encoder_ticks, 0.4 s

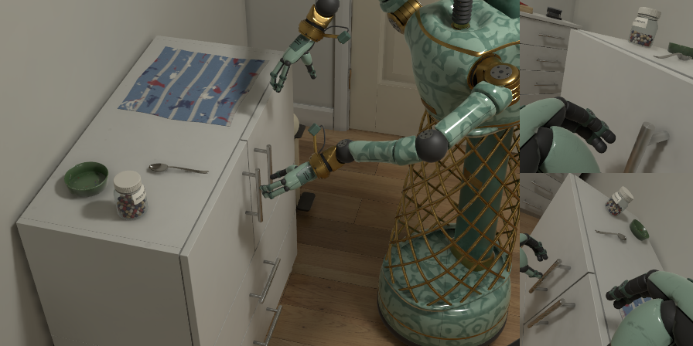R joints 153 28 42 107 -74 -52 63, 436 -127 955, 0 0 -100, 100 0 0, 81, tips 13 -10 103, 18 89 104, 3 90 105. L joints 76 15 76 73 5 44 -14, 577 -12 780, 49 -71 -51, -82 -57 0, 36, tips 13 -15 104, 18 -64 105, 4 -64 105. Torso joints 560. Camera 1271 1394 2129, -33 -69 -64, -88 46 -5
3784,2370,2528,3261,1200,1458,2767,81,13,-10,103,18,89,104,3,90,105,2916,2220,2909,2883,2104,2547,1889,36,13,-15,104,18,-64,105,4,-64,105,560

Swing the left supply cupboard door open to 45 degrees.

3784,2371,2528,3260,1201,1458,2766,81,13,-10,103,18,89,104,3,90,105,2907,2202,2913,2856,2096,2544,1898,35,13,-16,104,18,-64,105,4,-63,105,560
